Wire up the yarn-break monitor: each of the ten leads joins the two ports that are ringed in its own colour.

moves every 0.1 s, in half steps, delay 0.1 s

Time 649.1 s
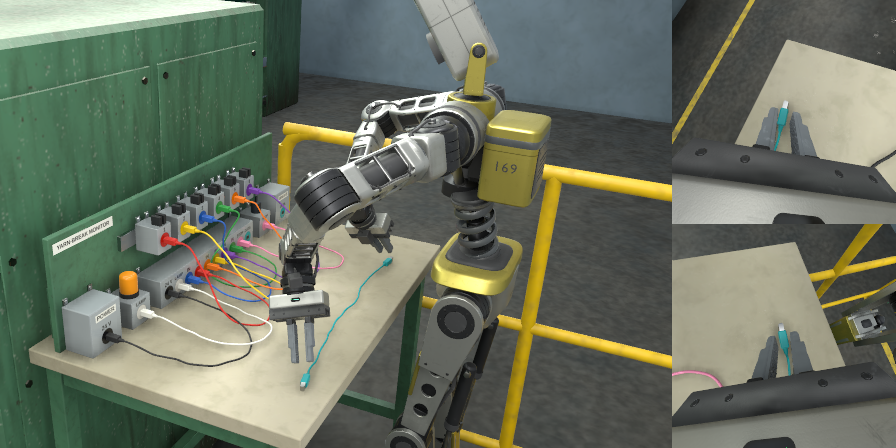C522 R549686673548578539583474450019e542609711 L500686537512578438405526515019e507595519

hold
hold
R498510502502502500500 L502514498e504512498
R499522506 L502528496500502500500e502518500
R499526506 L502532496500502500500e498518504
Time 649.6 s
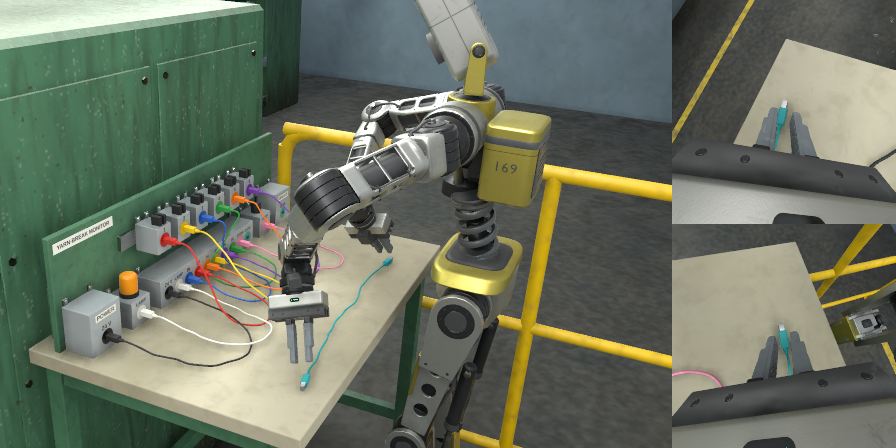C522 R549688673549578540582474450019e542610711 L500688537512578438405526515019e507597519

R500526504 L500526498
R502522502 L502520496
R502514500 L500514498
R502506498 L502508500
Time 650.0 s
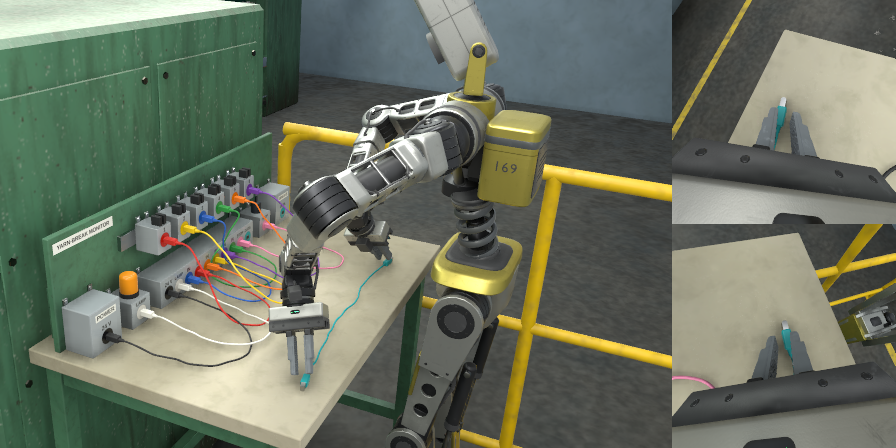C522 R549693674549578540582474449019e542612710 L500693536511578438405526516019e506600520

R506504495498502498500 L506506499
R509506493498502496500 L512508499502500496500
R513506490495500494500 L518508498501500492500
R513508490493500493500 L516510498501500490500
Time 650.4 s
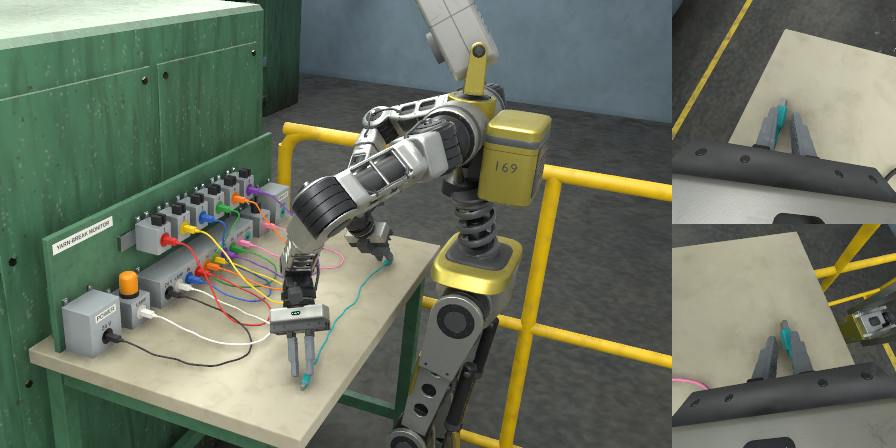C522 R550693673551577539581472449019e542613710 L502693536513577438405528516019e506600520

R509506493493498491496 L512508499499500490496
R506502497498490496500 L508502497500502496500
R504500498503476506500 L506502497501506506500
R502500500506460515500 L502502498504512516500
